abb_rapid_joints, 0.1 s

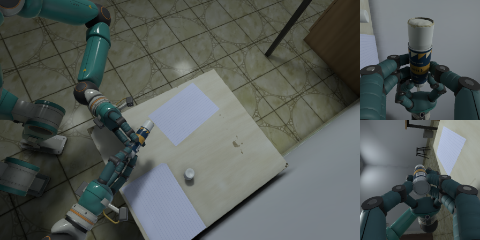R joints 68 71 -39 126 111 -10 126, 516 -13 137, 30 95 -11, 10 -14 -98, 20, tips 0 -18 145, 12 18 146, -12 20 147. L joints 58 54 -54 131 -68 -46 -83, 524 28 131, 81 -53 25, -22 12 97, 22, tips 0 20 145, 12 -19 146, -12 -20 146. Torso joints 122. Camera 596 -146 697, 4 42 -91, 97 21 14
T_ROB_R: MoveAbsJ [67.9,70.9,-39.4,125.9,110.6,-10.2,125.6], vmax, fine, tool0;
T_ROB_R: g_MoveTo 19.7;
T_ROB_R: Set_thumb [0.0,-18.2,144.9];
T_ROB_R: Set_index [11.5,17.5,146.3];
T_ROB_R: Set_middle [-11.5,19.7,147.0];
T_ROB_L: MoveAbsJ [58.1,53.6,-53.9,131.3,-68.2,-45.9,-82.9], vmax, fine, tool0;
T_ROB_L: g_MoveTo 22.3;
T_ROB_L: Set_thumb [0.0,19.7,144.5];
T_ROB_L: Set_index [11.5,-19.4,145.9];
T_ROB_L: Set_middle [-11.5,-20.1,146.1];
Set_torso [121.8];

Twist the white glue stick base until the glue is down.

T_ROB_R: MoveAbsJ [64.6,68.1,-34.8,126.2,102.0,-13.6,104.9], vmax, fine, tool0;
T_ROB_R: g_MoveTo 5.2;
T_ROB_R: Set_thumb [0.0,-2.4,138.1];
T_ROB_R: Set_index [11.5,4.7,141.4];
T_ROB_R: Set_middle [-11.5,4.8,141.8];
T_ROB_L: g_MoveTo 7.7;
T_ROB_L: Set_thumb [0.0,-7.0,131.9];
T_ROB_L: Set_index [11.5,3.4,136.1];
T_ROB_L: Set_middle [-11.5,6.0,134.1];
